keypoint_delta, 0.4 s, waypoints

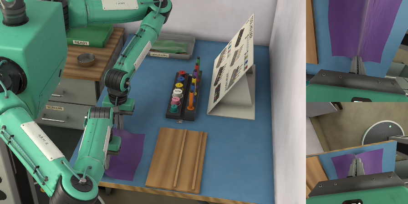R -164 1112 1106, 0 100 0, -98 0 18, 2. L -126 1111 1315, 0 100 -1, -98 0 19, 2. Base. Camera 1158, 0 60 80, 100 0 0

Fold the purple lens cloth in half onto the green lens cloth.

R510450500504500499496500501 L510450500496500501504500499 B500500499
